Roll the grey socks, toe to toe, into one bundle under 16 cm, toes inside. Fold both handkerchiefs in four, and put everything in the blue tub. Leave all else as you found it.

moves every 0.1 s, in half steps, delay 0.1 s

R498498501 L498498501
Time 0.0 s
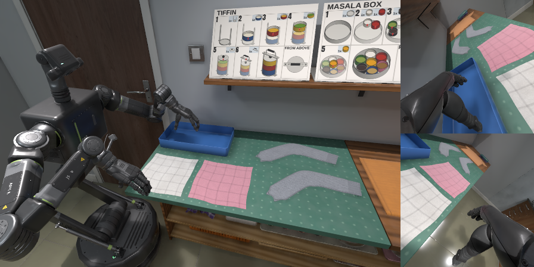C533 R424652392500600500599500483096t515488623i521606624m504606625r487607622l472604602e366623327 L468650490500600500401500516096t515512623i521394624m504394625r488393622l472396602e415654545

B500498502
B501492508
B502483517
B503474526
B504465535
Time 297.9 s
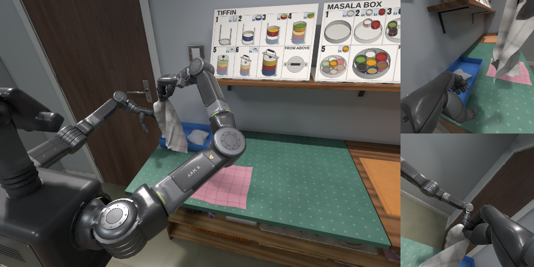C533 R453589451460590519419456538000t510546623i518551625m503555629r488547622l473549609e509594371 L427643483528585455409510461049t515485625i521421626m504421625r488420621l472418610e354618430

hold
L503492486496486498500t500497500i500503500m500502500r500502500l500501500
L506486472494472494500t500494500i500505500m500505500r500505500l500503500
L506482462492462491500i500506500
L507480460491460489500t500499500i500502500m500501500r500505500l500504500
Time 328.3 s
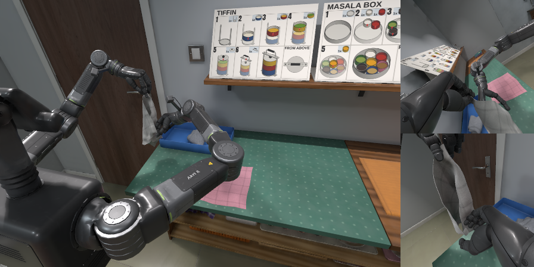C533 R439630453430566472467505594034t515523624i521571625m504572626r488572621l472574609e510607371 L434587462538592493410539518000t517454623i526450626m504457623r488453622l473451609e351599431

hold
hold
hold
hold
hold
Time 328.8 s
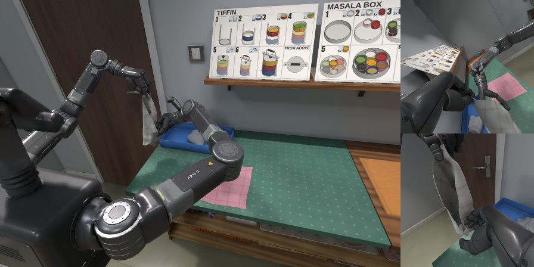C533 R439630453430566472467505594034t515523624i521571625m504572626r488572621l472574609e510607371 L434586462538592493410539518000t517454623i526450626m504457623r488453622l473451609e351599431

hold
hold
hold
hold
hold
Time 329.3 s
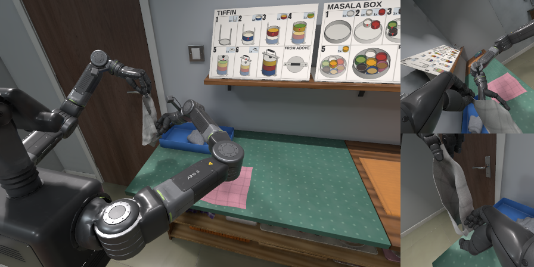C533 R439629453430566472467505594034t515523624i521571625m504572626r488572621l472574609e510607371 L434586462538592493410539518000t517454623i526450626m504457623r488453622l473451609e351599431

hold
hold
hold
hold
hold
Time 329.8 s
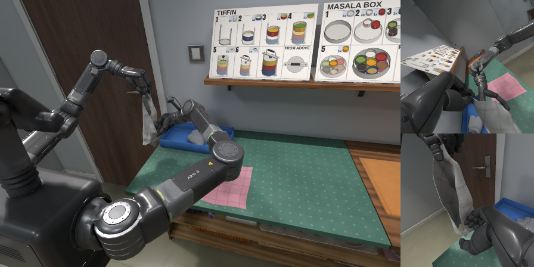C533 R439630453430566472467505594034t515523624i521571625m504572626r488572621l472574609e510607371 L434587462538592493410539518000t517454623i526450626m504456623r488453622l473451609e351599431

hold
hold
hold
hold
hold
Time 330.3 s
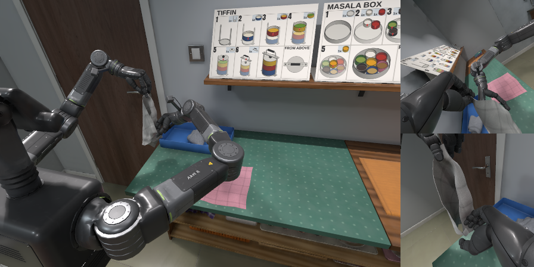C533 R439629453430566472467505594034t515523624i521571625m504572626r488572621l472574609e510607371 L434586462538592493410539518000t517454623i526450626m504456624r488453622l473451609e351599431

hold
hold
hold
hold
hold
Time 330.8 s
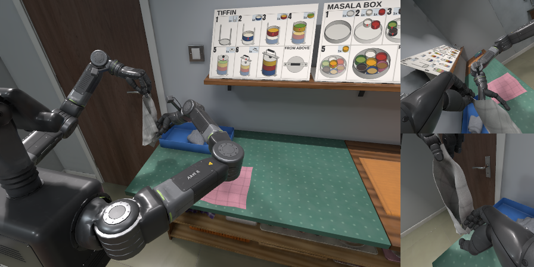C533 R439630453430566472467505594034t515523624i521571625m504572626r488572621l472574609e510607371 L434586462538592493410539518000t516454623i526450626m504456624r488453622l473451609e351599431

hold
hold
hold
hold
hold
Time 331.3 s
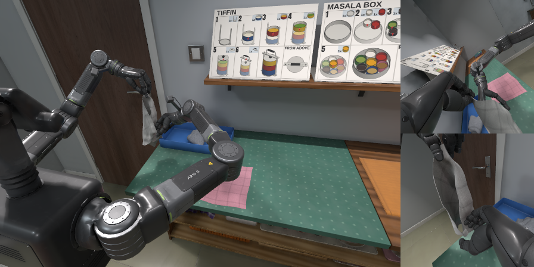C533 R439630453430566472467505594034t515523624i521571625m504572626r488572621l472574609e510607371 L434586462538592493410539518000t517454623i526450626m504456624r488453622l473451609e351599431

hold
hold
hold
hold
R495496496t500503500i500496500m500495499r500497500l500496500
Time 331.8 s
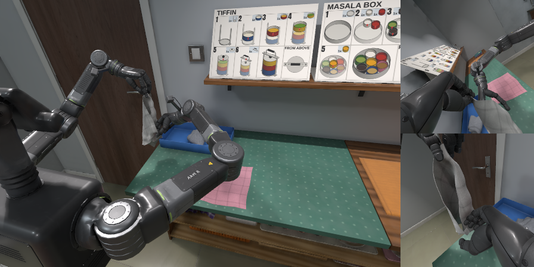C533 R439630453430566472467505594034t515523624i521571625m504572626r488572621l472574609e510607371 L434586462538592493410539518000t517454623i526450626m504456624r488453622l473451609e351599431

R494496494t500505500i500495500m500494499r500495500l500494500
R494496494i500494500m500494500
R494496494t500504500i500494500m500495500r500495500l500495500
R492496496t500503500i500494500m500495500r500495500l500495500
R492496496t500503500i500494500m500495500r500495500l500495500
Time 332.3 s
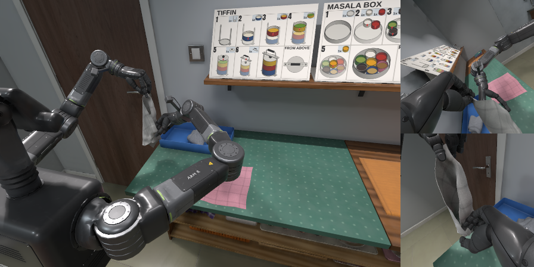C533 R438629452430566472467505594022t515528624i521565626m504565625r488567621l472568609e510607371 L434586462538592493410539518000t516454623i526450626m504456624r488453622l473451609e351599431

R494496494t500504500i500494500m500495500r500495500l501495500
R493496493i500494500m500495500r500495500l501495500
R493496493t500504500i500494500m500495500r500495500l500495500
R493496493t500504500i500494500m500495500r500495500l500495500
R494496494t500504500i500494499m500495500r500495500l500495500
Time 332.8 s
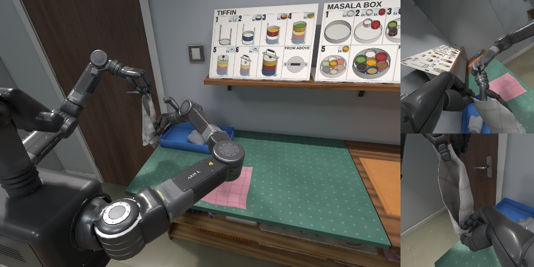C533 R437629451430566472467505594009t515533624i521555626m504557625r488559621l473559609e510607371 L434586462538592493410539518000t517454623i526450626m504456624r488453622l473451609e351599431

R494496494t500504500i500493499m500495500r500495500l500495500
R494496494498500501500t500504500m500495500r500495500l500495500
R494496494t500505500m500494500r500495500l500495500
Rt500506500r500495500l500496500
Rt500504499i500498499m500498499r500496500
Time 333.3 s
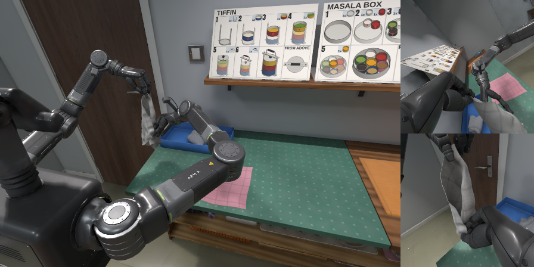C533 R436628451430565472467505594000t515536625i521550626m504550626r488551622l472551609e511606371 L434586462538592493410539518000t517454623i526450626m504456624r488453622l473451609e351599431

Rt501513496i499493498m501495497
Rt502521492i498488495m501492496
Rt502527489i498485494m501491496
hold
hold
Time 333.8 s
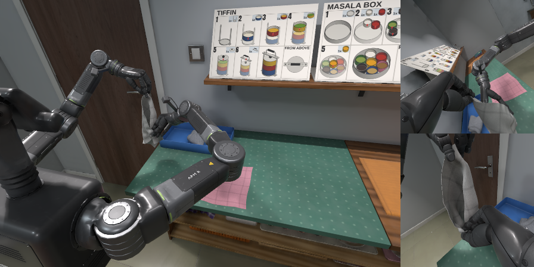C533 R436628450430565472467505594000t515539625i521551626m504545625r488547622l472549609e511606371 L434586462538592493410539518000t517454623i526450626m504456624r488453622l473451609e351599431

Ri498484493
hold
hold
hold
hold
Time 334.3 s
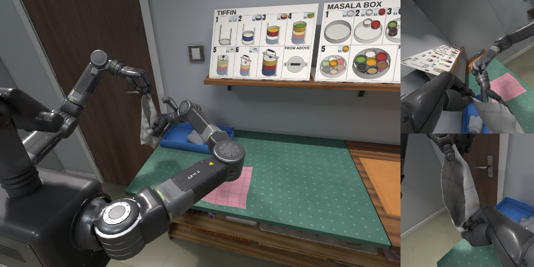C533 R436628450430565472467505594000t516541624i523552626m505543624r488547622l472549609e511606371 L434586462538592493410539518000t517454623i526450626m504456624r488453622l473451609e351599431

hold
hold
hold
hold
hold
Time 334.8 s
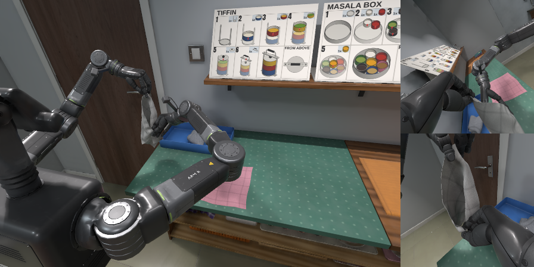C533 R436628450430565472467505594000t516541624i523552626m505543624r488547622l472549609e511606371 L434586462538592493410539518000t517454623i526450626m504456624r488453622l473451609e351599431

hold
hold
hold
R520490501511496491500 L484508506499488503500
R538484503519492482500 L470520513499478503500e454518507
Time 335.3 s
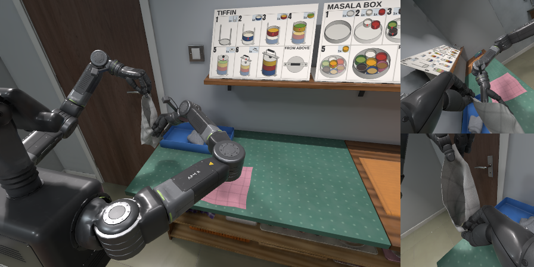C533 R436628450430565472467505594000t516541624i523552626m505543624r488547622l472549609e511606371 L434587462538592493410539518000t517454623i526450626m504456624r488453622l473451609e351599431

R552478506525490476500 L459528518499470506500e441528505
R552478506527490475500 L458530516501470504500e445530503
R550474507528492477500 L463532517499470506500e454532499
R547472510528492477500 L469534518501472504500e456526498
R544470512528492477500 L473538518499472506500
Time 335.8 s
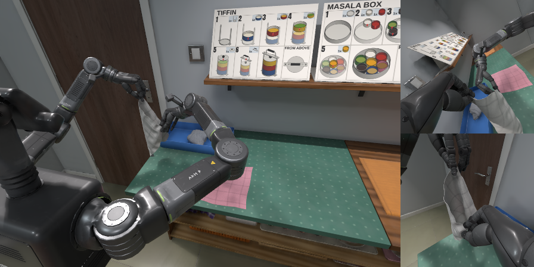C533 R448625453444581482460493592000t516541624i523552626m505544624r488547622l472549609e513603368 L425593467536593501407536497000t517454623i526450626m504456624r488453622l473451609e339606432

R540466517529494478500 L476540518499472506500
R537464519529494478500 L482540519498472504500
R532462520532494479500 L484542520499474503500
R529462519530496480500 L486542519499476503500
R528466517528496481500e503482493 L488540518501478504500
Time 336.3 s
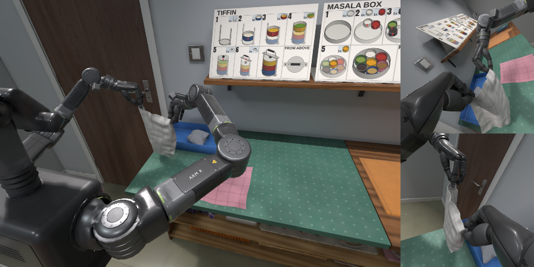C533 R458617458461592501453479586000t516542624i523552626m504544624r488547622l472549609e514599367 L420604472531595507409532475000t517454623i526449626m504456624r488453622l473451609e331612431

R524470515522496483500 L490534514501482504500
R518476512517498486500 L492524510499486503500
R509486506510500493500 L494512506
L498504501500496500500
hold
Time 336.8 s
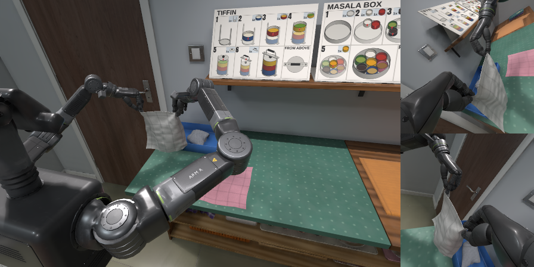C533 R464611462472595516448471580000t516542624i523553626m504544624r488547622l472549609e514596365 L418611476527596511412529463000t517454623i526449626m504456623r488453622l473451609e327615430

hold
L498498497
hold
hold
hold
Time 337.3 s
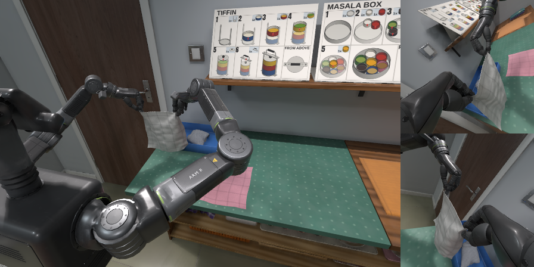C533 R464612462472595516448471580000t516542624i523553626m504544624r488547622l472549609e514596365 L418612476527596511412529462000t517454623i526449626m504456623r488453622l473451609e327615430

R499496498
hold
hold
hold
hold
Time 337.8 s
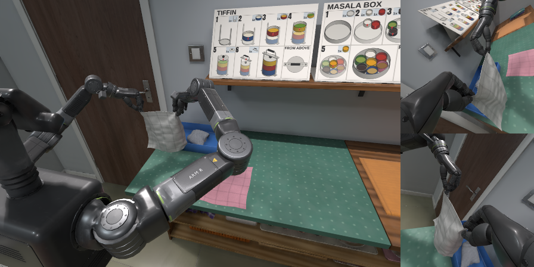C533 R464611462472595516448471580000t516542624i523553626m504544624r488547622l472549609e514596365 L418612476527596511412529462000t517454623i526449626m504456623r488453622l473451609e327615430

hold
hold
hold
hold
hold
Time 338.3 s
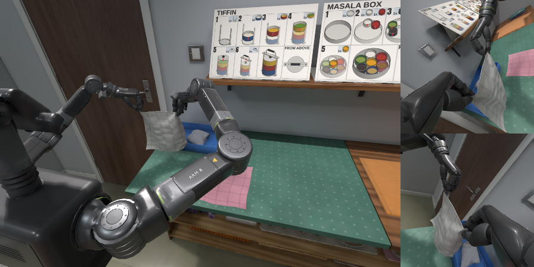C533 R464611462472595516448471580000t516542624i523553626m504544624r488547622l472549609e514596365 L418611476527596511412529462000t517454623i526449626m504456624r488453622l473451609e327615430

hold
hold
hold
hold
hold
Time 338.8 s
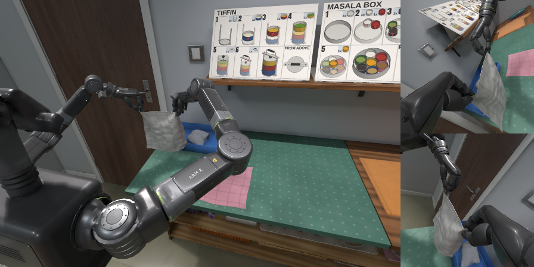C533 R464611462472595516448471580000t516542624i523553626m504544624r488547622l472549609e514596365 L418611476527596511412529462000t517454623i526449626m504456624r488453622l473451609e327615430

hold
hold
hold
hold
hold
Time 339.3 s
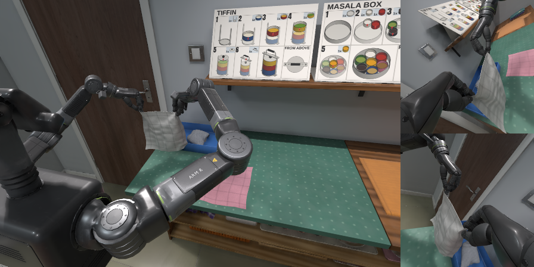C533 R464611462472595516448471580000t516542624i523553626m504544624r488547622l472549609e514596365 L418611476527596511412529462000t517454623i526449626m504456624r488453622l473451609e327615430

hold
hold
hold
hold
hold
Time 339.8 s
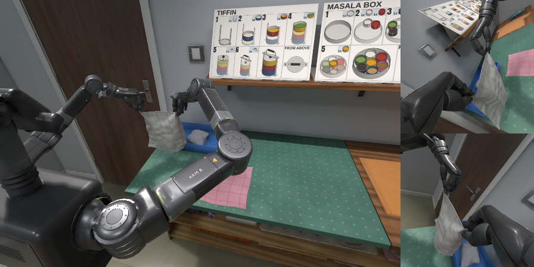C533 R464611462472595516448471580000t516542624i523553626m504544624r488547622l472549609e514596365 L418611476527596511412529462000t517454623i526450626m504456624r488453622l473451609e327615430

hold
hold
hold
hold
hold
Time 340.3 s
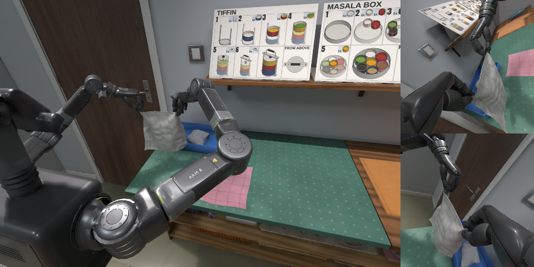C533 R464611462472595516448471580000t516542624i523553626m504544624r488547622l472549609e514596365 L418611476527596511412529462000t517454623i526450626m504456624r488453622l473451609e327615430

hold
hold
hold
hold
hold
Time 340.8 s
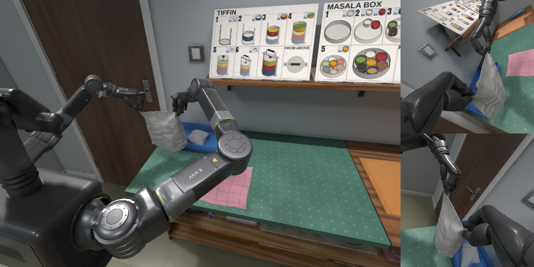C533 R464611462472595516448471580000t516542624i523553626m504544624r488547622l472549609e514596365 L418611476527596511412529462000t517453623i526450626m504456624r488453622l473451609e327615430

hold
hold
hold
hold
hold
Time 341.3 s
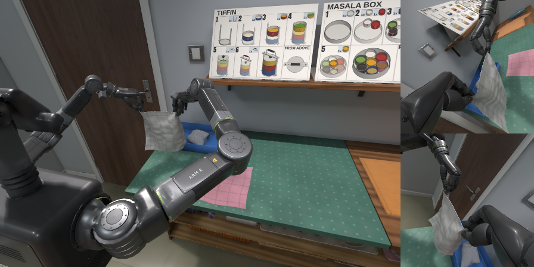C533 R464611462472595516448471580000t516542624i523553626m504544624r488547622l472549609e514596365 L418611476527596511412529462000t517453623i526450626m504456624r488453622l473451609e327615430

hold
hold
hold
hold
hold
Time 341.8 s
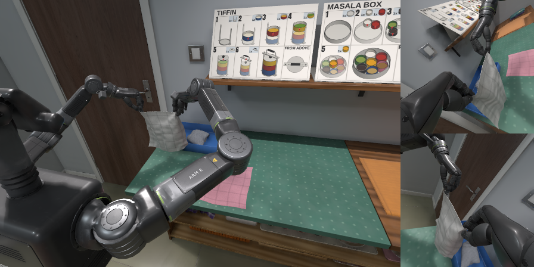C533 R464611462472595516448471580000t516542624i523553626m504544624r488547622l472549609e514596365 L418611476527596511412529462000t517453623i526450626m504456624r488453622l473451609e327615430

hold
hold
hold
hold
hold
